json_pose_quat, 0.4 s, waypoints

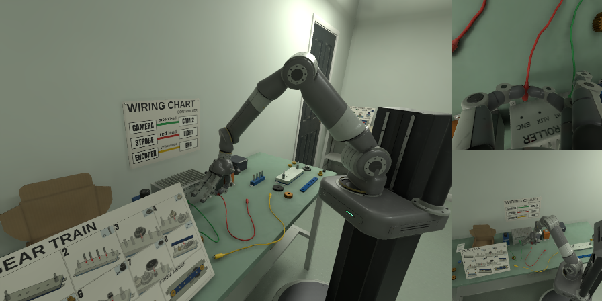R 529 -285 63, 20 14 -97, 86 45 24, 4, tips 0 -16 157, 30 103 173, 0 12 159, -30 108 170. Base. Camera 703 565 563, -23 -92 -31, -97 23 3
{"arm": {"position": [0.529, -0.285, 0.063], "rotation": [0.049, 0.515, 0.849, 0.111], "gripper": 0.004, "thumb": [0.000, -0.016, 0.157], "index": [0.030, 0.103, 0.173], "middle": [0.000, 0.012, 0.159], "ring": [-0.030, 0.108, 0.170]}, "base": [0.000, 0.000, 0.000]}

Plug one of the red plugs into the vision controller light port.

{"arm": {"position": [0.593, -0.262, 0.060], "rotation": [0.145, 0.416, 0.859, 0.260], "gripper": 0.000, "thumb": [0.000, -0.004, 0.151], "index": [0.030, 0.109, 0.169], "middle": [0.000, -0.006, 0.149]}}
